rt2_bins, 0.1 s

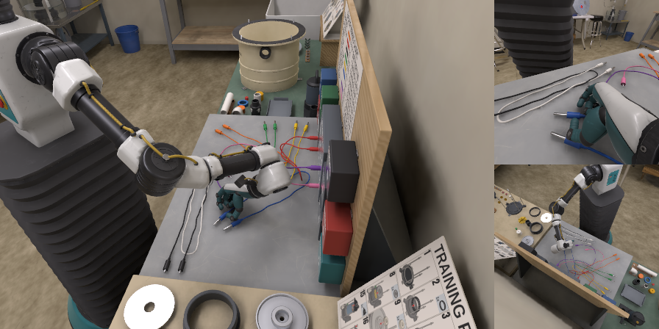R 186 -476 800, -52 15 -84, 27 96 0, 14, tips 17 26 106, 18 66 107, 6 43 73, -10 40 66, -21 39 59. Base. Camera -295 -1003 1583, 58 50 -64, 62 -78 -5

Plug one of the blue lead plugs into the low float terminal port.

0 128 130 126 128 128 128 218 128 128 128 128 128 128 128 128 128 128 128 128 128 128 128 128 128 128
